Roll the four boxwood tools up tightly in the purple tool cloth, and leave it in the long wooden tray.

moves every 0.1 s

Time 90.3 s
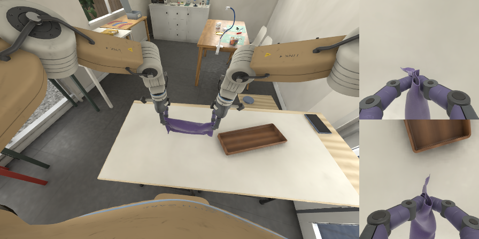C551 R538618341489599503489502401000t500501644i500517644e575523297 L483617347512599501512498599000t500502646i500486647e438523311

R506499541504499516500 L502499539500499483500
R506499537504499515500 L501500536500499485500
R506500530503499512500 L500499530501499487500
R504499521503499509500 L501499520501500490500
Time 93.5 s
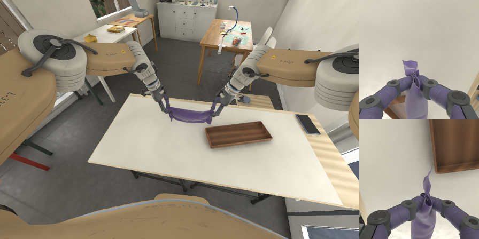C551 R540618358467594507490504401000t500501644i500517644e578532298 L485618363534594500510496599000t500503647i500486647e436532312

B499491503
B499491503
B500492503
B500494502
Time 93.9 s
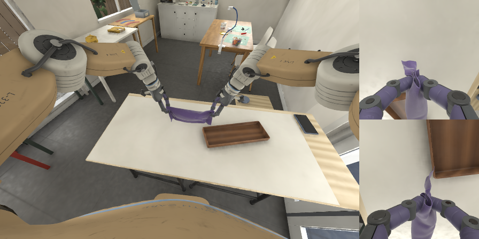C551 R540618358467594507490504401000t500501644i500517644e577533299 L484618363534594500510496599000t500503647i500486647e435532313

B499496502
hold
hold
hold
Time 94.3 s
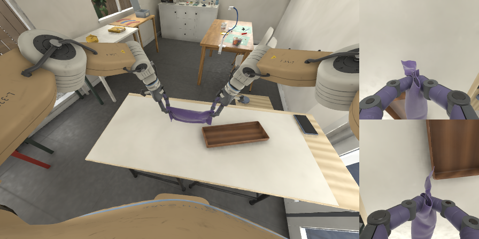C551 R540618358467594507490504401000t500501644i500517644e577532299 L484618363534594500510496599000t500503647i500486647e435532313

B500499500
hold
B500498501
B500498501
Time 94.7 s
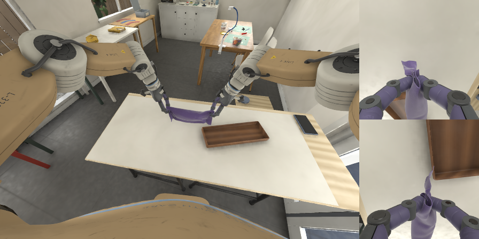C551 R540618358467594507490504401000t500501644i500517644e577532298 L484618363534594500510496599000t500503647i500486647e436532312

B500497501
B500497501
B500497501
B500497501
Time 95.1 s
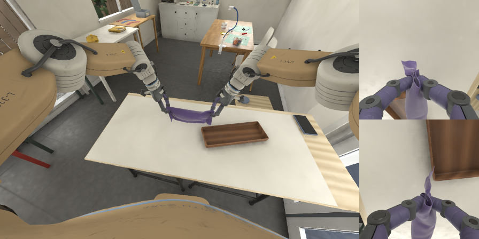C551 R540618358467594507490504401000t500501644i500517644e577532298 L484618363534594500510496599000t500503647i500486647e436532312

B499496501
B499496501
B500496502
B500495502
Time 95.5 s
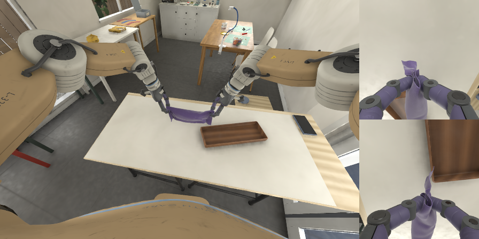C551 R540618358467594507490504401000t500501644i500517644e577532299 L484618363534594500510496599000t500503647i500486647e436532313

B499495502
B499495502
B499495502
B500495502
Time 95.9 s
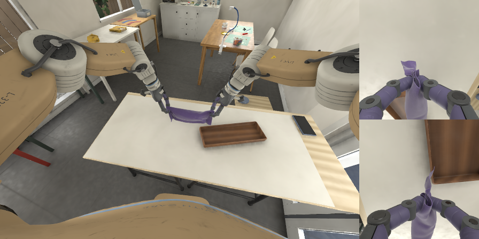C551 R540618358467594507491504401000t500501644i500517644e577532298 L484618363534594500510496599000t500503647i500486647e436532312

B500495502
B499494502
B499494502
L500498496 B500495502
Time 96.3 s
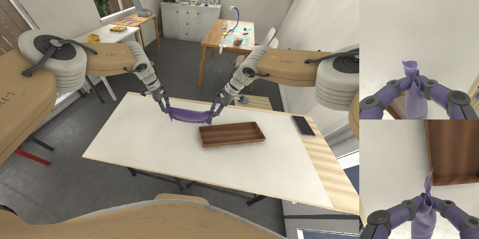C551 R540618358467594507491504401000t500501644i500517644e577532298 L484618363534594500510496599000t500503647i500486647e436532312

B500495502
B499494502
B499494502
B499494502
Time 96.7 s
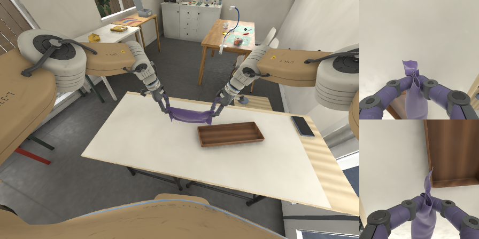C551 R540618358467594507491504401000t500501644i500517644e577532298 L484618363534594500510496599000t500503647i500486647e435532312

B499495501
B500495502
B500495502
B499495502
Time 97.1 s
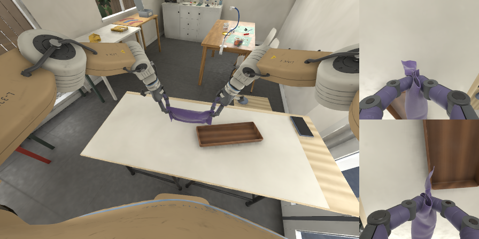C551 R540618358467594507490504401000t500501644i500517644e577532298 L484618363534594500510496599000t500503647i500486647e436532312

B499495502
B500495502
B500495501
B499496501
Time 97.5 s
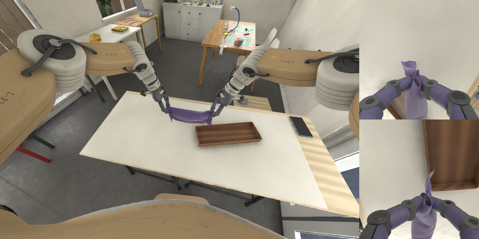C551 R540618358467594507490504401000t500501644i500517644e577532298 L484618363534594500510496599000t500503647i500486647e435532313

B499496501
B500496501
B500497502
B500497502
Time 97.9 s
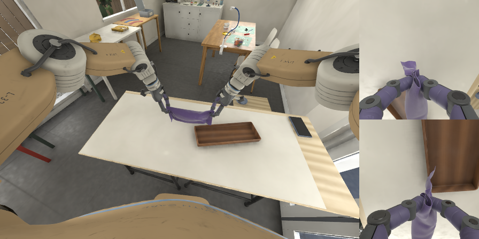C551 R540618358467594507490504401000t500501644i500517644e577532298 L484618363534594500510496599000t500503647i500486647e435532313

hold
B500498500
B499498500
hold
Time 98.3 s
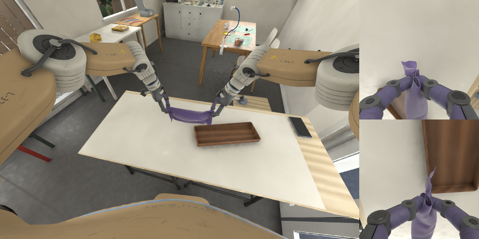C551 R540618358467594507491504401000t500501644i500517644e577532298 L484618363534594500510496599000t500503647i500486647e435532312

B500499501
hold
B500499500
hold
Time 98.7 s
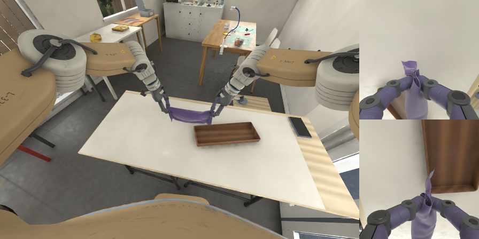C551 R540618358467594507490504401000t500501644i500517644e577532298 L484618363534594500510496599000t500503647i500486647e436532312

B500499501
B500498501
B499496501
B499494502
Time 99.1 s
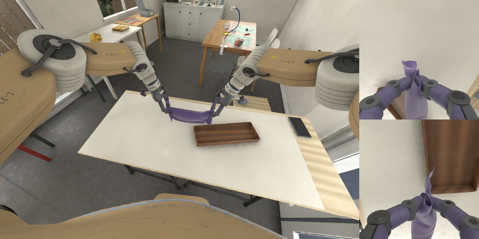C551 R540618358467594507490504401000t500501644i500517644e577532298 L484618363534594500510496599000t500503647i500486647e436532312

B499493503
B500493503
B499492503
B499491503
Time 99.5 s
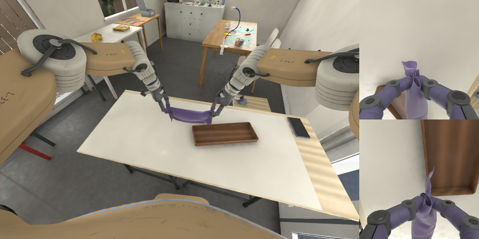C551 R540618358467594507490504401000t500501644i500517644e577532298 L484618363534594500510496599000t500503647i500486647e436532312

B499490503
B499489504
B499489504
B499489504
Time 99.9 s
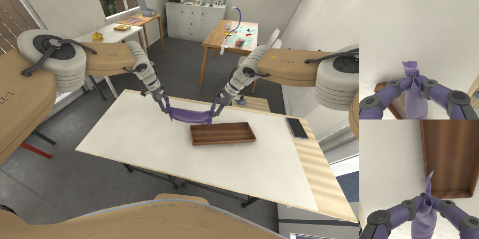C551 R540618358467594507490504401000t500501644i500517644e577532298 L484618363534594500510496599000t500503647i500486647e435532313

B499490504
B499490504
B499490503
B499491503
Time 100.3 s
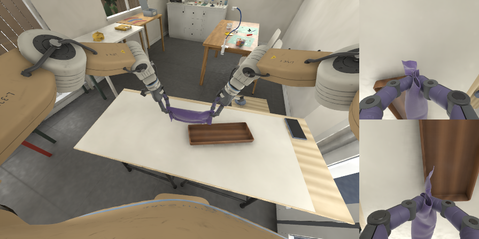C551 R540618358467594507490504401000t500501644i500517644e577532298 L484618363534594500510496599000t500503647i500486647e436532312

B499493503
B499493502
B499494502
B500496502
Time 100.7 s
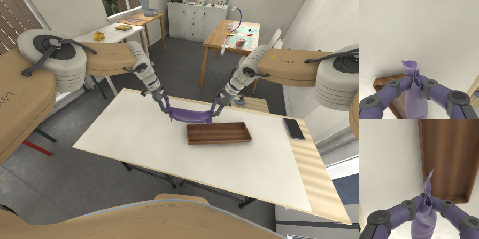C551 R540618358467594507490504401000t500501644i500517644e577532298 L484618363534594500510496599000t500503647i500486647e435532312

B500497501
hold
hold
hold
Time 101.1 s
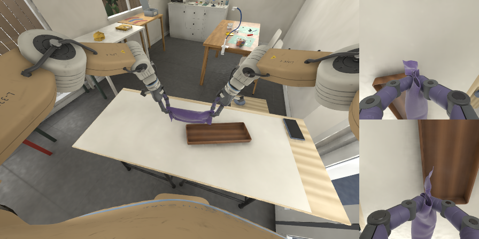C551 R540618358467594507491504401000t500501644i500517644e577532298 L484618363534594500510496599000t500503647i500486647e435532312

B500499500
hold
B500499501
B500498501
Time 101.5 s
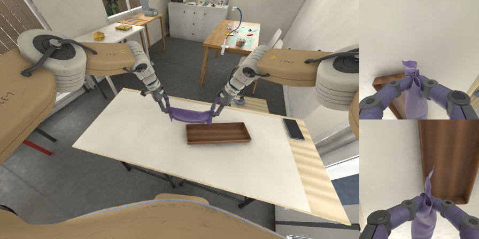C551 R540618358467594507490504401000t500501644i500517644e577532298 L484618363534594500510496599000t500503647i500486647e435532312

B499497501
hold
B500497501
B500496502
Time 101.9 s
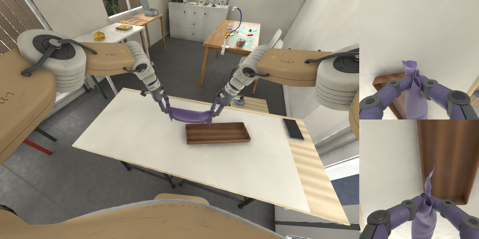C551 R540618358467594507490504401000t500501644i500517644e577532299 L484618363534594500510496599000t500503647i500486647e435532313

B500496502
B500497501
B499496501
B499495502
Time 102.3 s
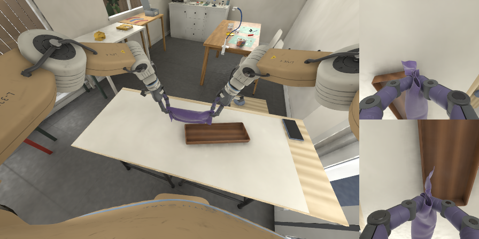C551 R540618358467594507490504401000t500501644i500517644e577532298 L484618363534594500510496599000t500503647i500486647e436532312

B500495502
B500496501
B499495502
B499495502
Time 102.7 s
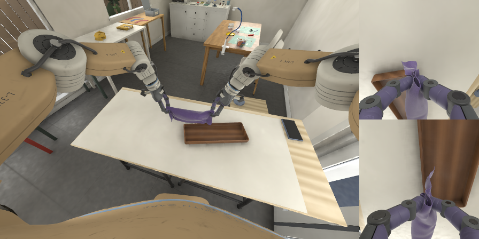C551 R540618358467594507490504401000t500501644i500517644e577532298 L484618363534594500510496599000t500503647i500486647e436532312

B499495502
B500495502
B500494502
B499494502
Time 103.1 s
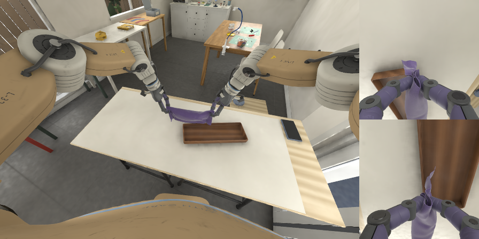C551 R540618358467594507490504401000t500501644i500517644e577532298 L484618363534594500510496599000t500503647i500486647e436532313

B499494502
B499494502
B499495502
B500495502
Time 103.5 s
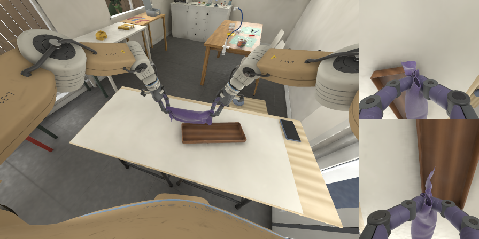C551 R540618358467594507490504401000t500501644i500517644e577532298 L484618363534594500510496599000t500503647i500486647e435532313

B500494502
B499494502
B499495502
B500495502
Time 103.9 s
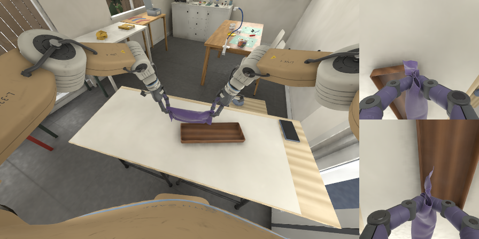C551 R540618358467594507491504401000t500501644i500517644e577532298 L484618363534594500510496599000t500503647i500486647e435532312

B500495502
B499495502
B499495501
B500496501
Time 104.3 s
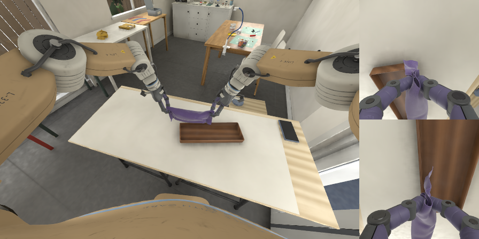C551 R540618358467594507491504401000t500501644i500517644e577532298 L484618363534594500510496599000t500503647i500486647e435532312

B500496502
B499496502
B499496501
hold
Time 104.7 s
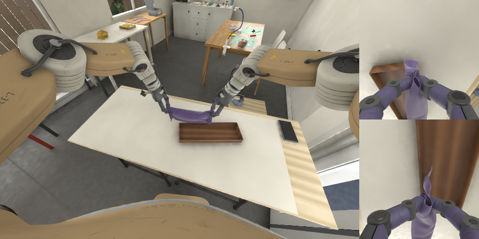C551 R540618358467594507491504401000t500501644i500517644e577532298 L484618363534594500510496599000t500503647i500486647e435532312

B500497501
hold
B500498501
B500498501
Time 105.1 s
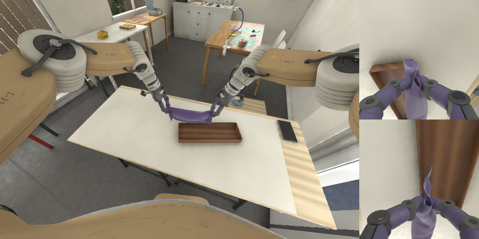C551 R540618358467594507490504401000t500501644i500517644e577532298 L484618363534594500510496599000t500503647i500486647e435532312

hold
B500499500
hold
hold
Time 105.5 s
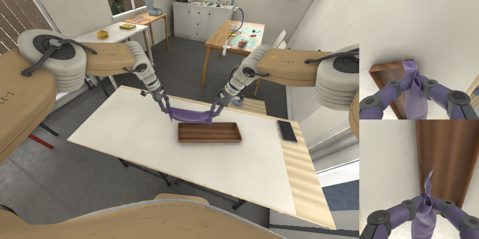C551 R540618358467594507490504401000t500501644i500517644e577532298 L484618363534594500510496599000t500503647i500486647e435532313

B500499501
B500498501
B499497501
B499496501
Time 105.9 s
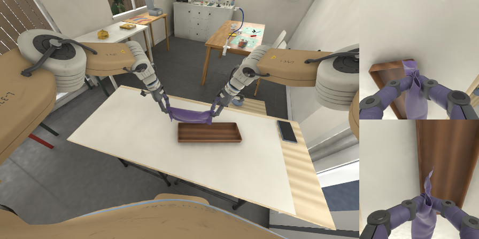C551 R540618358467594507490504401000t500501644i500517644e577532298 L484618363534594500510496599000t500503647i500486647e436532312

B499495502
B499493503
B499492503
B500491503
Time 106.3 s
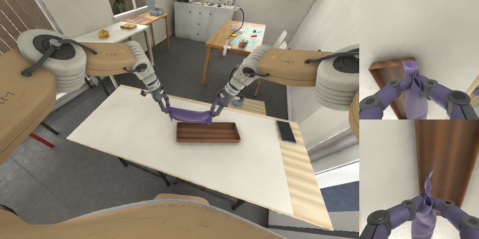C551 R540618358467594507490504401000t500501644i500517644e577532298 L484618363534594500510496599000t500503647i500486647e436532312

B499490503
B499490504
B499490504
B499490504
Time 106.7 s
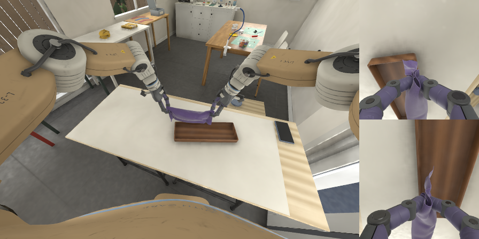C551 R540618358467594507491504401000t500501644i500517644e577532298 L484618363534594500510496599000t500503647i500486647e435532313

B499490503
B499489503
B499489504
B499491504
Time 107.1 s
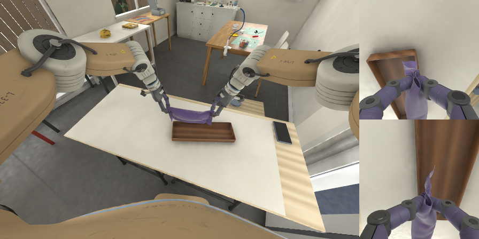C551 R540618358467594507490504401000t500501644i500517644e577532298 L484618363534594500510496599000t500503647i500486647e435532312

B499492503
B499492503
B499493503
B499494502
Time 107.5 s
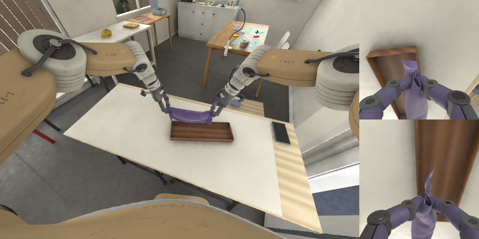C551 R540618358467594507490504401000t500501644i500517644e577532298 L484618363534594500510496599000t500503647i500486647e436532312

B500496501
B500497501
hold
hold
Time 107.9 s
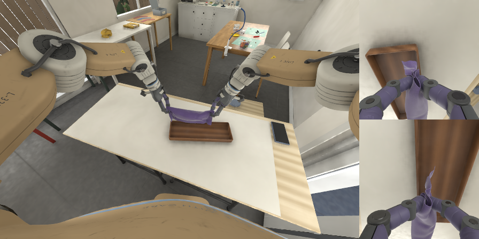C551 R540618358467594507490504401000t500501644i500517644e577532298 L484618363534594500510496599000t500503647i500486647e435532312

hold
B500499500
hold
B500498501
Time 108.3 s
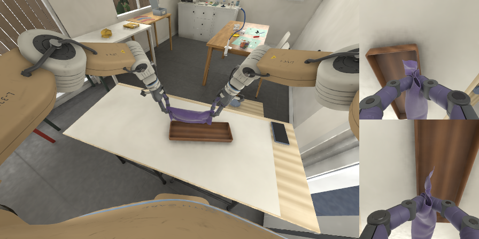C551 R540618358467594507490504401000t500501644i500517644e577532298 L484618363534594500510496599000t500503647i500486647e436532312

hold
B499498501
B499497501
hold
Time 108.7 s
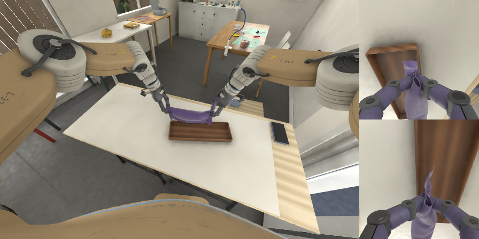C551 R540618358467594507491504401000t500501644i500517644e577532298 L484618363534594500510496599000t500503647i500486647e436532312

B500497501
B500496501
B500496502
B499496502
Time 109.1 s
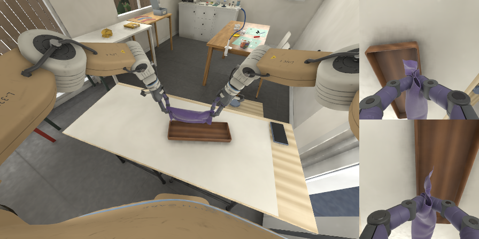C551 R540618358467594507490504401000t500501644i500517644e577532298 L484618363534594500510496599000t500503647i500486647e435532312

B499496501
B500495501
B500495502
B499495502
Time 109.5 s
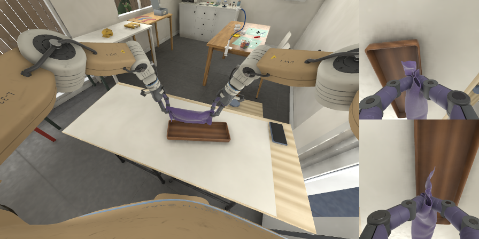C551 R540618358467594507490504401000t500501644i500517644e577532298 L484618363534594500510496599000t500503647i500486647e435532313

B499495502
B500495502
B500495502
B499494502
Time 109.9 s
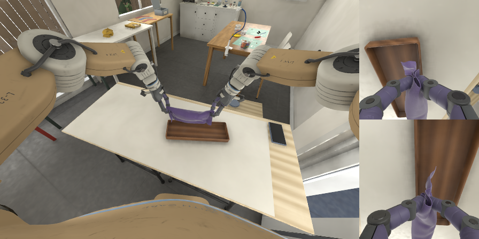C551 R540618358467594507490504401000t500501644i500517644e577532298 L484618363534594500510496599000t500503647i500486647e435532313

B499494502
B499494502
B499495502
B500495502
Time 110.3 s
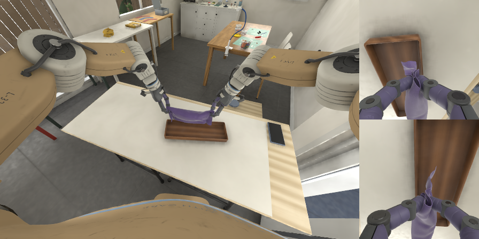C551 R540618358467594507490504401000t500501644i500517644e577532298 L484618363534594500510496599000t500503647i500486647e435532313

B500494502
B499494502
B499495502
B500495502
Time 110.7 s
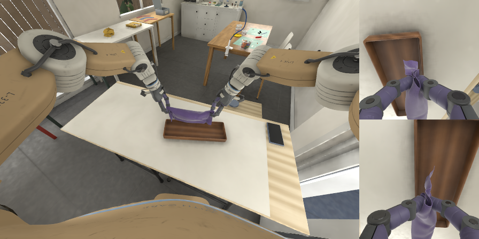C551 R540618358467594507491504401000t500501644i500517644e577532298 L484618363534594500510496599000t500503647i500486647e435532312

B500495502
B499495502
B499495501
B500495501
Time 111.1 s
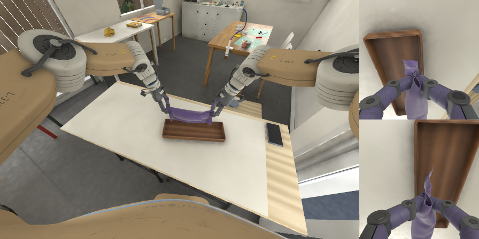C551 R540618358467594507491504401000t500501644i500517644e577532298 L484618363534594500510496599000t500503647i500486647e435532312

B500495502
B499496502
B499496501
B500497501
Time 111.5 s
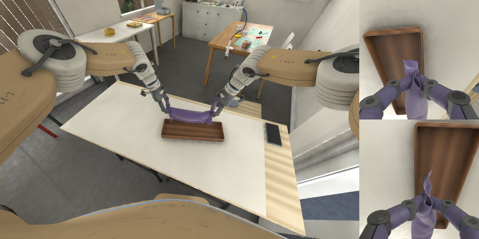C551 R540618358467594507491504401000t500501644i500517644e577532298 L484618363534594500510496599000t500503647i500486647e436532312

B500497501
B500497501
B500497501
B500498501
